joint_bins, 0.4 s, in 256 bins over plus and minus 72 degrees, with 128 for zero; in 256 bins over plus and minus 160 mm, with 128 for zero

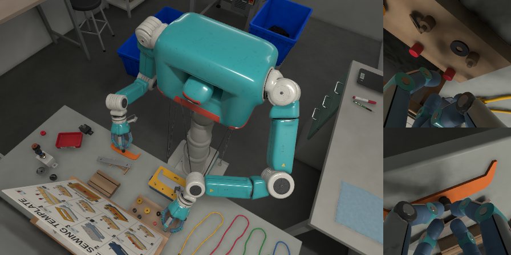R joints -9 11 -5 128 24 -90 -22, 352 -237 889, 41 29 -86, 71 50 50, 14, tips 0 -14 123, 14 0 123, 0 14 123, -14 0 123. L joints 41 32 -59 97 16 -66 60, 540 132 901, 66 -11 -75, -73 14 -67, 0, tips 0 -23 85, 18 0 123, 0 -18 123, -19 0 123. Torso joints 552. Base. Camera 680 231 1855, -51 -22 -83, -49 87 8

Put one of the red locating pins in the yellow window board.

128 128 128 128 128 128 128 29 128 128 128 128 128 128 128 128 128 128 128 128 128 125 128 120 127 133 128 0 128 128 128 128 128 128 128 128 128 128 128 128 128 128 128 128
